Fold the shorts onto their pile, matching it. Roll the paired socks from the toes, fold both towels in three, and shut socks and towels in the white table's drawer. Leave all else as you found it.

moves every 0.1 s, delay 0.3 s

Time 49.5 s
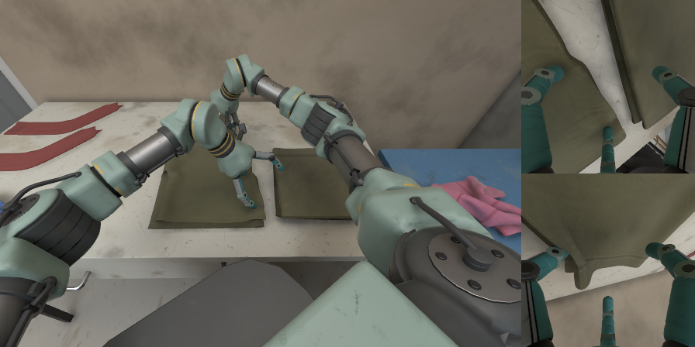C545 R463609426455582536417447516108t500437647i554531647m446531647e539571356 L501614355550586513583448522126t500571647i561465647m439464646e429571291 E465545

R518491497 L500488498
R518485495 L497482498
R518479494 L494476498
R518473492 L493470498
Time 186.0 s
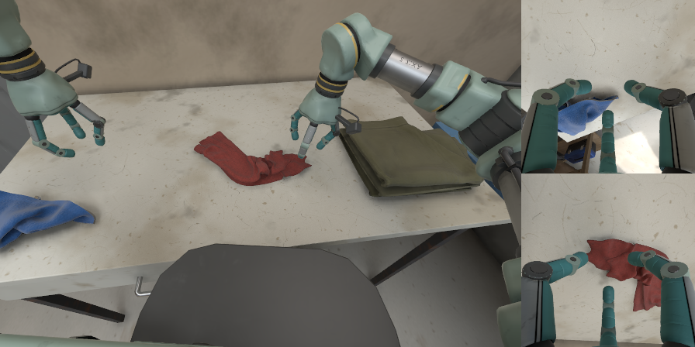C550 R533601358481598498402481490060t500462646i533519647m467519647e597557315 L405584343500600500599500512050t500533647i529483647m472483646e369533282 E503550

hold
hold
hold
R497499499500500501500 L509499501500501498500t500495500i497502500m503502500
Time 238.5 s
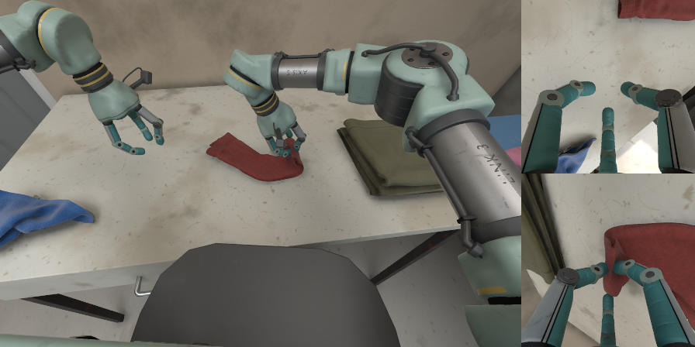C550 R524607361551586505421544542035t500493646i511508647m452528647e556543324 L434594353526597498596474493040t500528646i524486647m476486646e378540297 E503550

hold
hold
hold
R499501499501500496500
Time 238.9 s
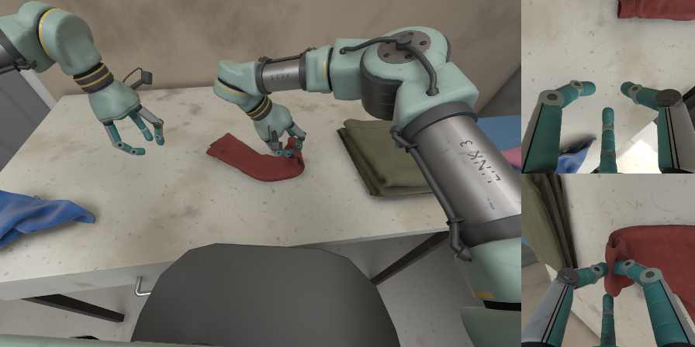C550 R525606361561579506427553543035t500493646i511508647m452528647e548539323 L434595353525597498596474493040t500528646i524486647m476486646e378540297 E503550

R498503498501500491500
R496505498502500486500
R496507497502500483500
R495507498502500484500
R495507497502500486500
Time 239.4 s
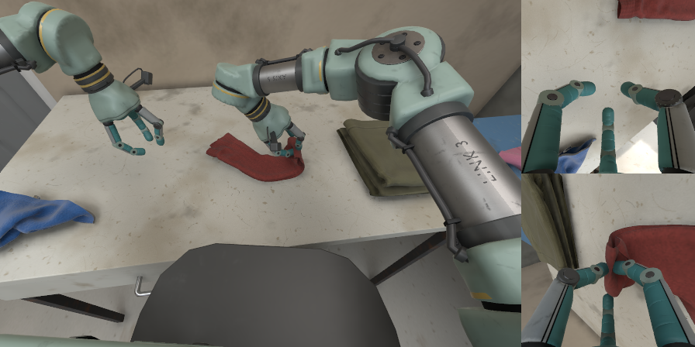C550 R525607361565576507430556543035t500493646i511508647m452528647e543540323 L434595353525597498596475493040t500528646i524486647m476486646e378540297 E503550

R494505498
R494504497
R493503497500500500500
R492503496
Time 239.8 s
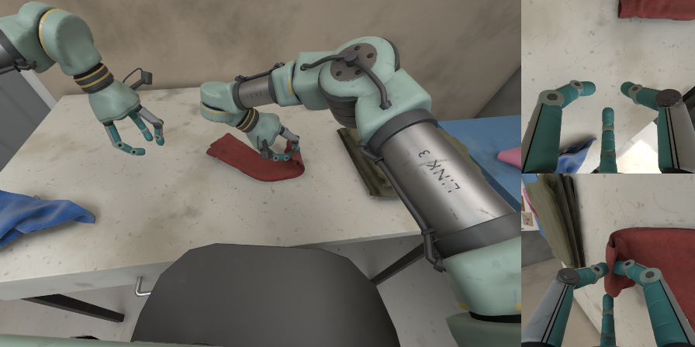C550 R524609361577564508440567544034t500493646i510508647m452528647e532543321 L434595353526597498596474493040t500528646i524486647m476486646e378540297 E503550

R491503497
R490503497
R490502497500500502500
R490502496
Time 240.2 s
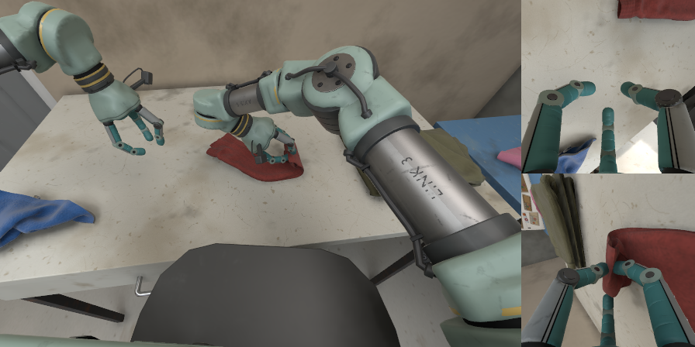C550 R521610360578563508441567544034t500493646i510509647m452528647e530544320 L434595353525597498596474493040t500528646i524486647m476486646e378540297 E503550

R491502496500500505500
R491503497500500507500
R491503497499500510500
R491503497499500512500
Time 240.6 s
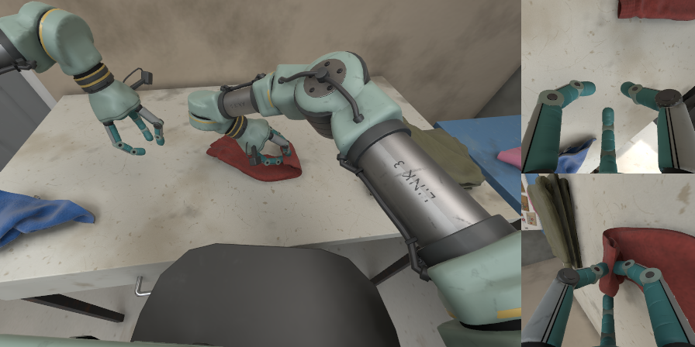C550 R518611360577564508440567544034t500493646i510509647m452528647e527546320 L434595353526597498596474493040t500528646i524486647m476486646e378540297 E503550

R493503497499500512500
R494502498499500511500
hold
hold
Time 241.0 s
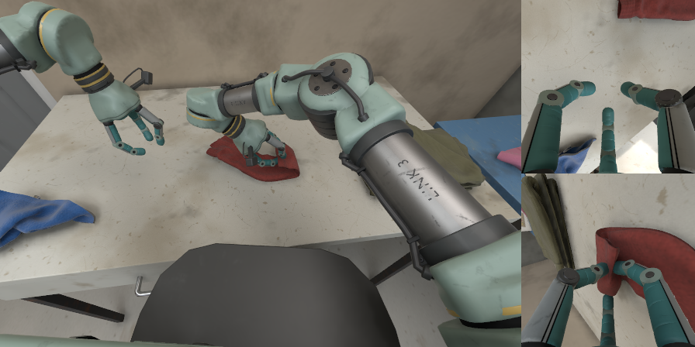C550 R514613359570571507434561544034t500493646i510509647m452528647e531546321 L434595353526597498596474493040t500528646i524486647m476486646e378540297 E503550

hold
hold
hold
Rt500489500i508502499
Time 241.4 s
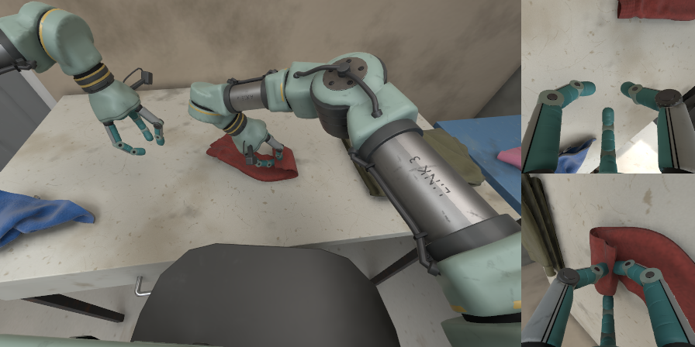C550 R513614359564576507429556543034t500493645i510509647m452528647e533546322 L434595353525597498596474493040t500528646i524486647m476486646e378540297 E503550

hold
Rt500487501i509503500
Rt500488501i508504501
hold
hold
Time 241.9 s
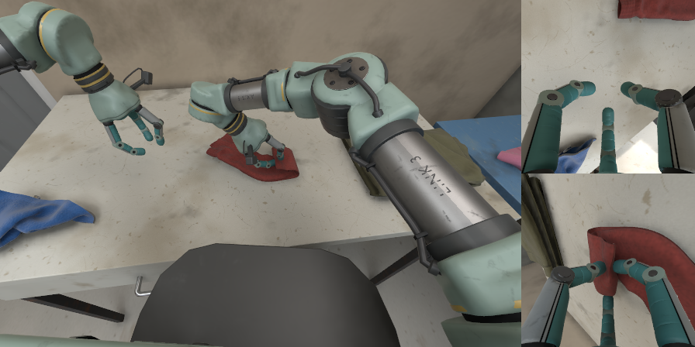C550 R513614359564577507429555543044t500484645i516510646m452528647e534546322 L434595353525597498596474493040t500528646i524486647m476486646e378540297 E503550

hold
hold
hold
R498497499500500504500
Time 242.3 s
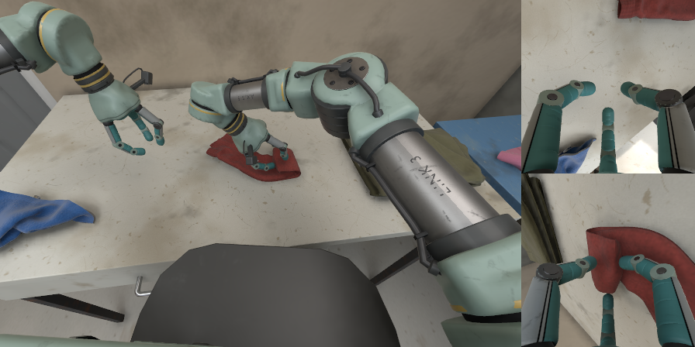C550 R513614359564577507429556543056t500474646i522513647m452528647e534546322 L434595353526597498596474493040t500528646i524486647m476486646e378540297 E503550

R496496499499500508500
R495494500498499513500
R495492500498499517500
R499489500498500519500
R502487500498501520500
R506486500498502521500
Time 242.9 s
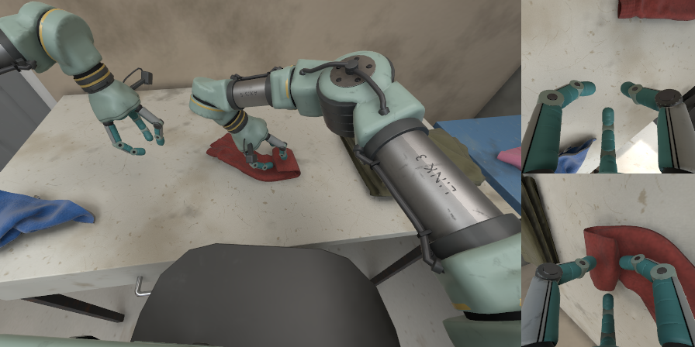C550 R511613359557582506424550542056t500474646i522513647m452528647e538546323 L434595353526597498596474493040t500528646i524486647m476486646e378540297 E503550

R509485499498502522500
R511486499498503522500
R513488499498502522500
R516492500498503523500
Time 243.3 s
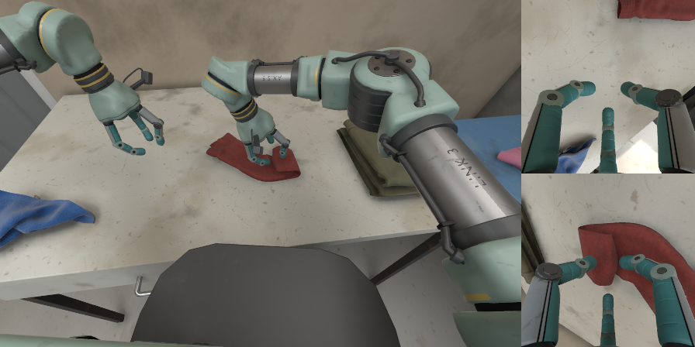C550 R511610360539592504416534542056t500474646i522513647m452528647e552545324 L434595353526597498596474493040t500528646i524486647m476486646e378540297 E503550

R520496501498502523500
R525498501498503523500
R528499501499503523500
R528500501499502520500
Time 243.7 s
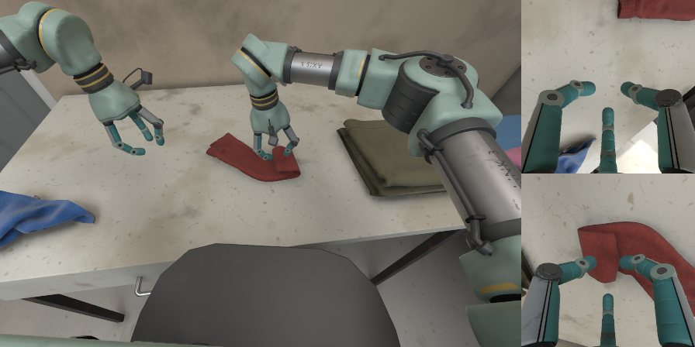C550 R514607360516599501411514544056t500474646i522513647m452528647e568549324 L434595353526597498596474493040t500528646i524486647m476486646e378540297 E503550

R524500501499502516500
R517500500499501511500
R509499500500501506500
hold
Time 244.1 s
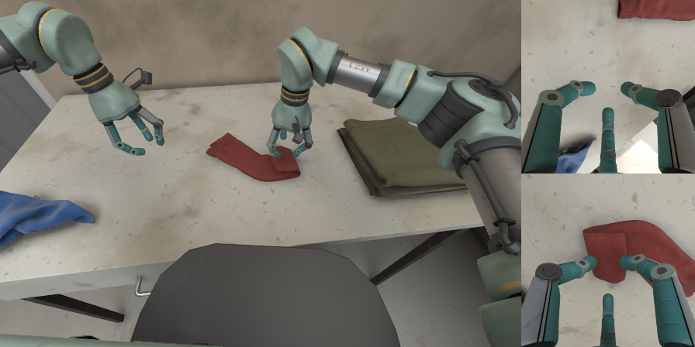C550 R520607360495600500411496546056t500474646i522513647m452528647e581555321 L434595353526597498596474493040t500528646i524486647m476486646e377540297 E503550

R501499499
hold
hold
R504503499500500502500
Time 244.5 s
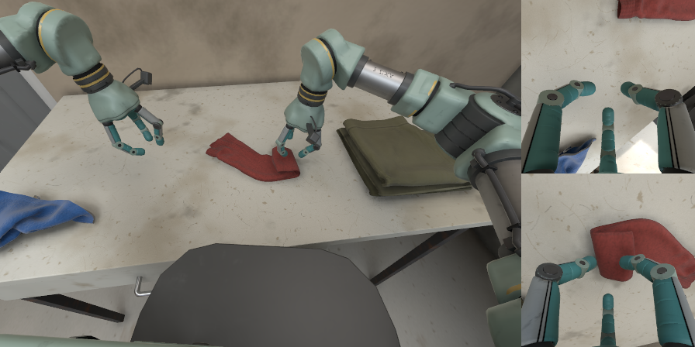C550 R524607361486599500413487547056t500474646i522513647m452528647e588559319 L434595353526597498596474493040t500528646i524486647m476486646e377540297 E503550

R506507500500500503500
R507511500500500505500
R507513501500500506500
R505514500500500506500
R503515500500500505500
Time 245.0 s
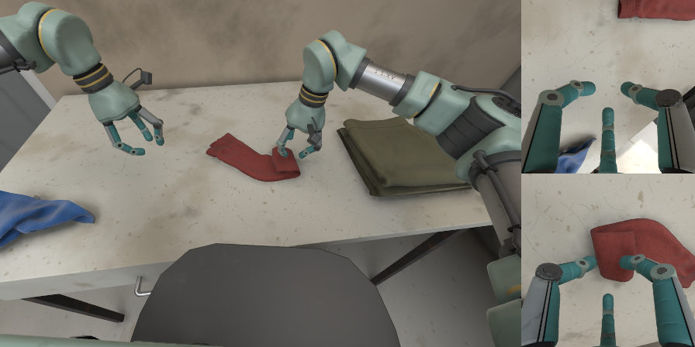C550 R524609361484599500413486547056t500474646i522513647m452528647e590561318 L434595353526597498596474493040t500528646i524486647m476486646e377540297 E503550

R501515500500500504500
R500514500500500504500
R500512500
R500509499500500503500
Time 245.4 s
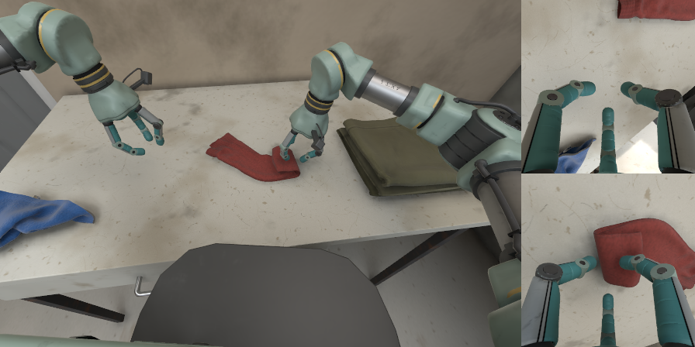C550 R525614361478598499414481547056t500474646i522513647m452528647e592566316 L434595353525597498596474493040t500528646i524486647m476486646e377540297 E503550

R500505499
hold
hold
hold
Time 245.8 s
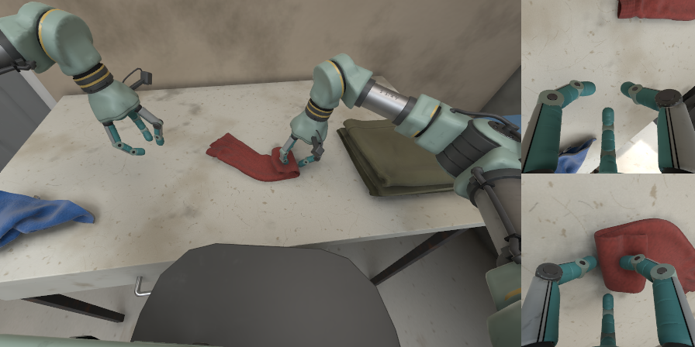C550 R525618361475597499415478547056t500474646i522513647m452528647e593569315 L434595353526597498596474493040t500528646i524486647m476486646e377540297 E503550

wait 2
Rt500511502i492496501
Rt500513500i490494499
Rt500515498i489494498
Rt500517495i488493496
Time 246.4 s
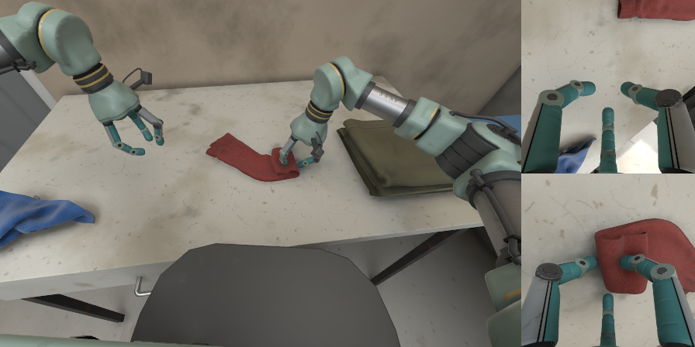C550 R525618361474597499415478547055t500474646i522513647m452528647e593570315 L434595353526597498596474493040t500528646i524486647m476486646e377540297 E503550

Ri488493496
Ri489493496
Ri490492495
hold
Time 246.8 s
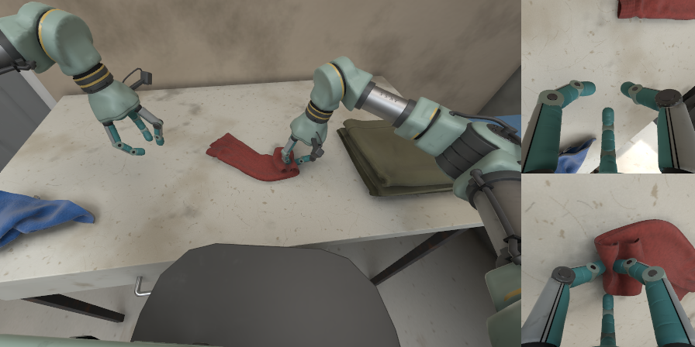C550 R525618361474597499415478547036t500491646i511508646m452528647e593570315 L434595353526597498596474493040t500528646i524486647m476486646e377540297 E503550

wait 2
R500497499500500497500
R499494499500501494500
R498491498500501490500
R496489498500501487500
R495488498501502484500
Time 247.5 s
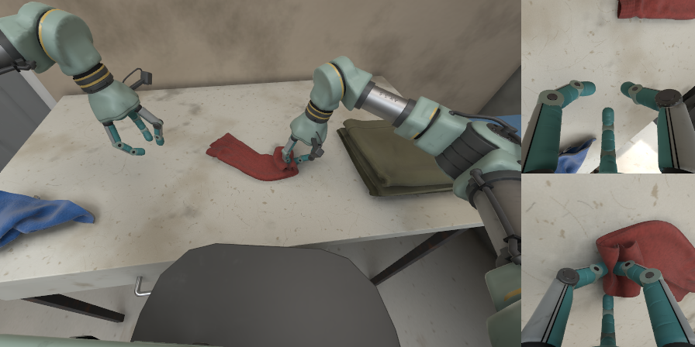C550 R525618361476597499414480547035t500492646i509509647m452528647e592568316 L434595353525597498596474493040t500528646i524486647m476486646e377540297 E503550

R494487498501502482500
R494488498501502481500
R494488499500502480500
R493490498500502480500
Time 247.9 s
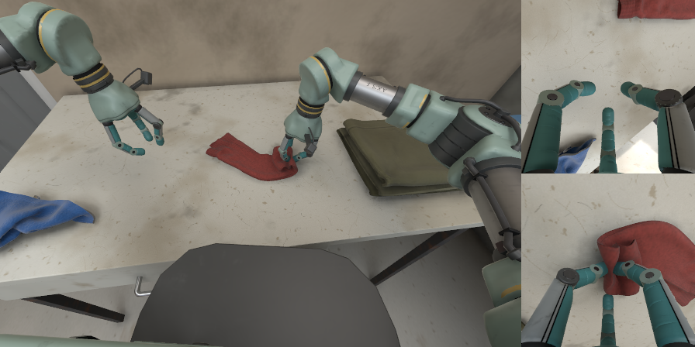C550 R524615361491600500413493549035t500492646i509509647m452528647e586561319 L434595353525597498596474493040t500528646i524486647m476486646e377540297 E503550

R492491499500503479500
R490492498499503478500
R489492498499503477500
R488492498499503476500
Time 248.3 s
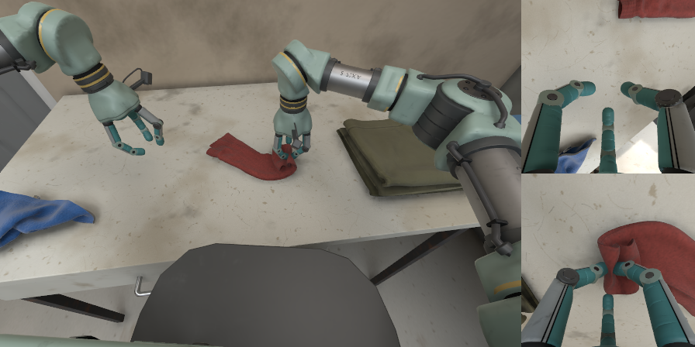C550 R522612361510600500414509550035t500492646i509509647m452528647e577555322 L434595353525597498596474493040t500528646i524486647m476486646e377540297 E503550

R488493498499504476500
R488493498500504476500
R488494498500504476500
R489495498500503478500
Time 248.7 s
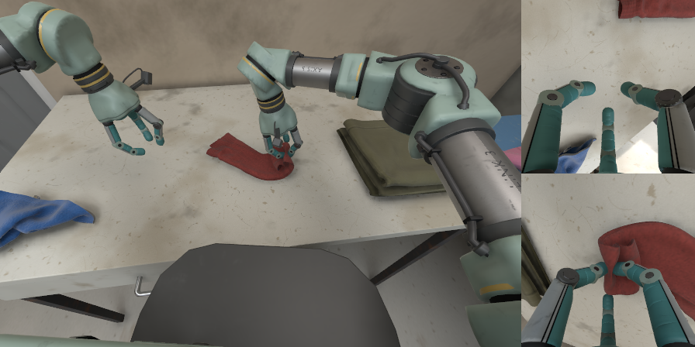C550 R519610361537593497422533553035t500492646i509509647m452528647e557546324 L434595353525597498596474493040t500528646i524486647m476486646e378540297 E503550

R490495498500503480500
R492496498500502484500
R493496498500502488500
R496497498500501492500
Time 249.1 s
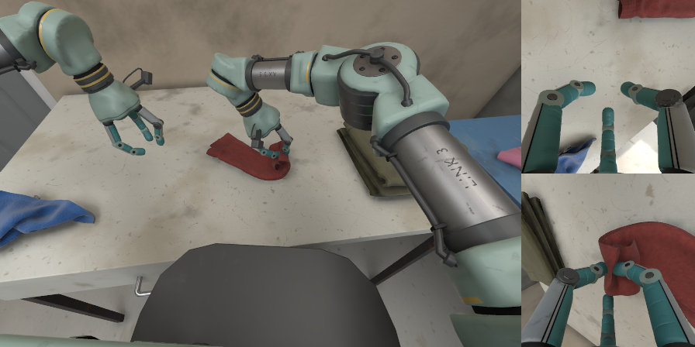C550 R516608360558581494434551555034t500492646i509509646m452528647e537544322 L434595353525597498596474493040t500528646i524486647m476486646e378540297 E503550

hold
hold
hold
hold
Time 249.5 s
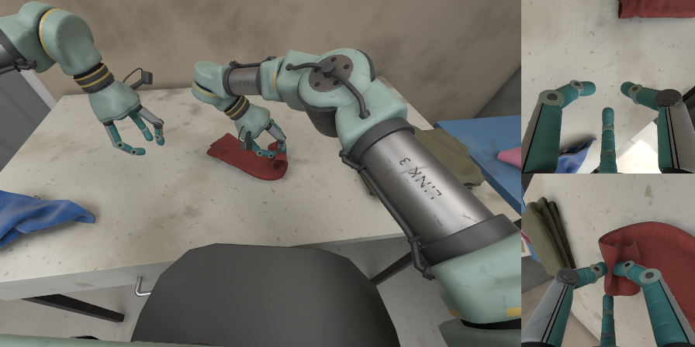C550 R515608360566575493441558556034t500492646i509509646m452528647e528545320 L434595353525597498596474493040t500528646i524486647m476486646e378540297 E503550

hold
R502499498
R503499498500501500500 B500500502
R505499498 B500500503
R507498498 B500501505
R509498498500502500500 B500501506
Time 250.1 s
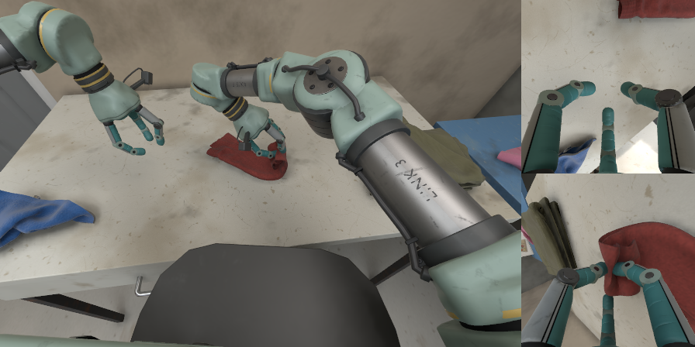C550 R515608360567574493441558556034t500492646i509509646m452528647e527545320 L434595353525597498596474493040t500528646i524486647m476486646e378540297 E503550

R511498497 B500501507
R513499497500502500500 B500501508
R515499496500503500500 B500501510
R516499497500503500500 B501501512
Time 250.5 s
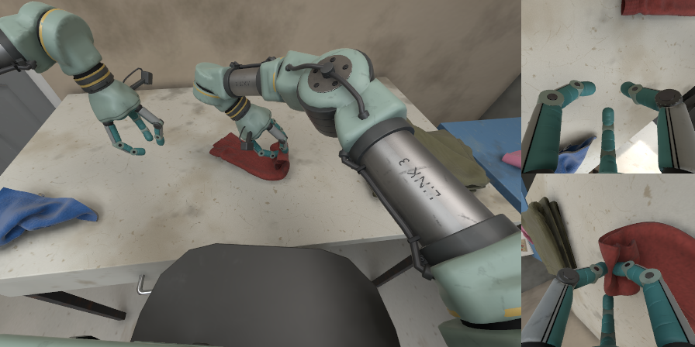C550 R517608360567574492442558557034t500492646i509509646m452528647e529544320 L434595353526597498596474493040t500528646i524486647m476486646e378540297 E503550

R518498496500504500500 B501501513
R519498496500504500500 B500502513
R522498495500504500500 B500502514
R522498494500504500500 B500502516
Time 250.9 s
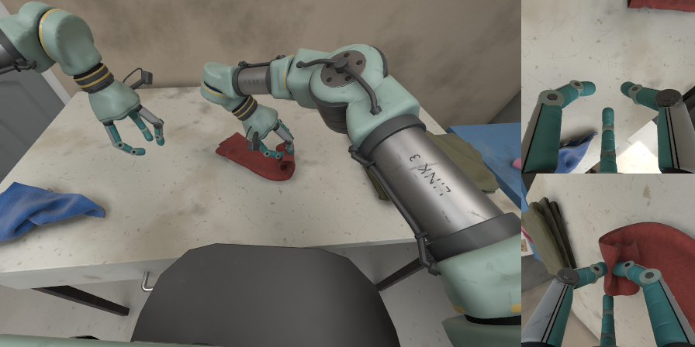C550 R520608360566574490444558559034t500492646i509509646m452528647e533544321 L434595353525597498596474493040t500528646i524486647m476486646e378540298 E503550

R524499494500504500500 B500502517
R526499494500505500500 B500502518
R527499493500505500500 B501502519
R528499493500506500500 B501502520
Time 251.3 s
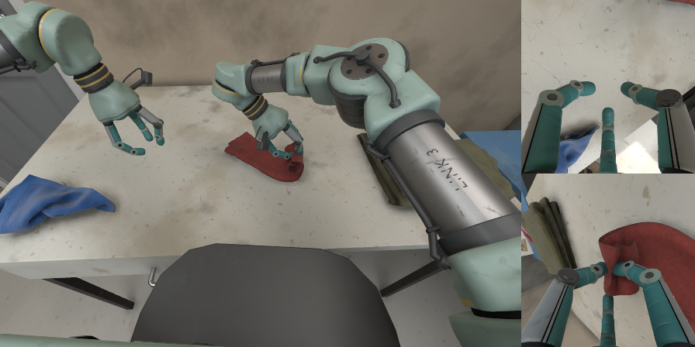C550 R527607358566574487446558561034t500492646i509509646m452528647e540542322 L434595353526597498596474493040t500528646i524486647m476486646e378540298 E503550

R530499492500506500500 B500503520
R530499491500506500500 B500503521
R531498490500506500500 B500503522
R532499489500506500500e532502500 B501503523
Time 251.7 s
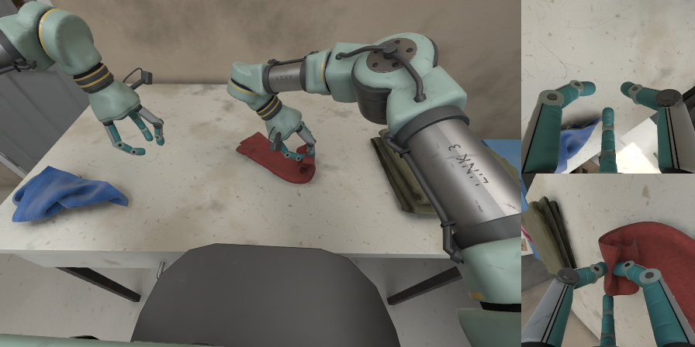C550 R535608356565574483450558564034t500492646i509509646m452528647e549541323 L434595353525597498596474493040t500528646i524486647m476486646e378540297 E503550

R534499489500507500500 B500503524
R534499488500507500500 B500503524
R534499487500507500500 B500503525
R534498486500507500500 B501503525
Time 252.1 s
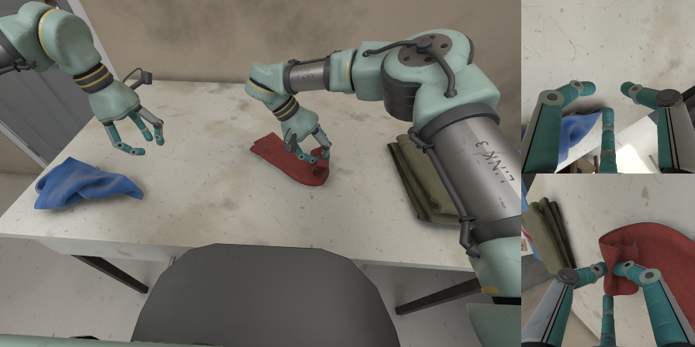C550 R545607353564574479454558567034t500492646i509509646m452528647e560540323 L434594353526597498596474493040t500528646i524486647m476486646e378540297 E503550

R534499486500507500500 B501503525
R535499485500507500500 B501503525
R535499484500507500500 B500503526
R535498483500507500500 B500503527
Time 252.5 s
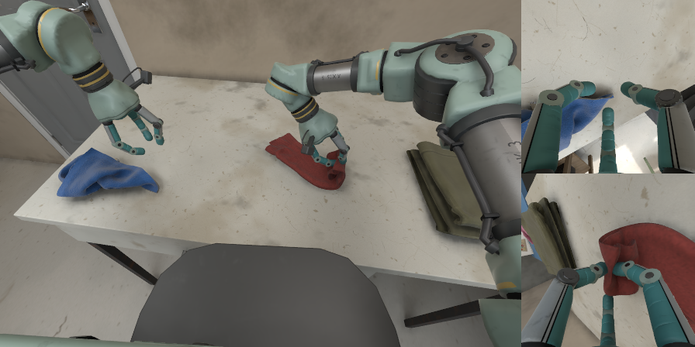C550 R555607350562574475459558571034t500492646i509509646m452528647e570540322 L434594353526597498596474493040t500528646i524486647m476486646e378540297 E503550

R535498482500507500500 B500503527
R535498482500507500500 B501503526
R535499482500507500500 B501503526
R534500481500507500500 B500503526
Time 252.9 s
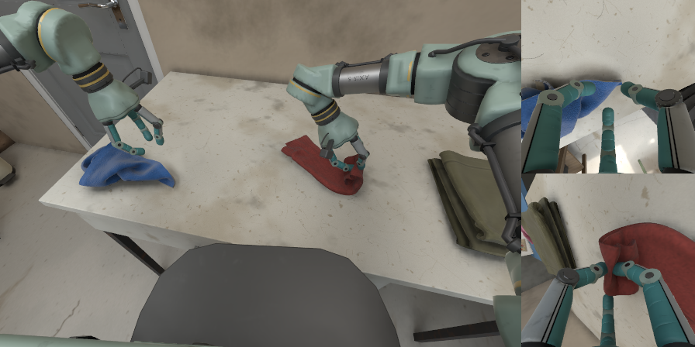C550 R565607345560574470465558574034t500492646i509509646m452528647e581539320 L434594353526597498596474493040t500528646i524486647m476486646e377540297 E503550

R533500480500507500500 B500503526
R532499479500507500500 B500503526
R532498479500508500500 B501503525
R531499480499507500500 B501503525
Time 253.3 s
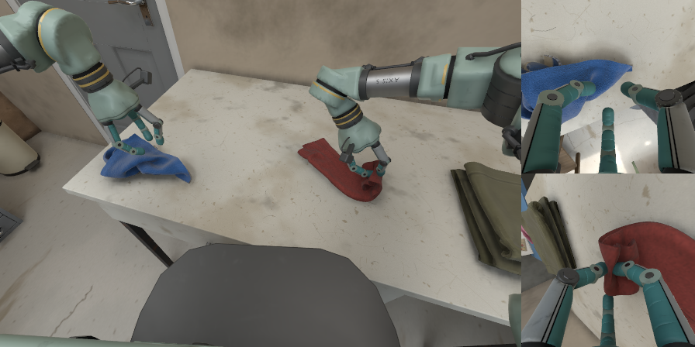C550 R574607340558574466470558576034t500492646i509509646m452528647e590539315 L434594353526597498596474493040t500528646i524486647m476486646e378540298 E503550

R530499480500507500500 B501503524
R529499479500507500500 B500503524
R528498478500507500500 B500503523
R527498478500506500500 B500503523
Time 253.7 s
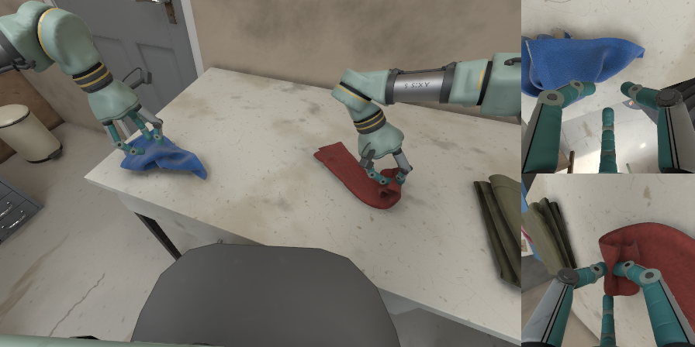C550 R585607333555574461476558578034t500492646i509509646m452528647e602539310 L434594353526597498596474493040t500528646i524486647m476486646e377540297 E503550

R525499479500506500500 B500503522
R524500480500506500500 B500503522
R523499480500506500500 B501502521
R522499480500506500500 B501502519
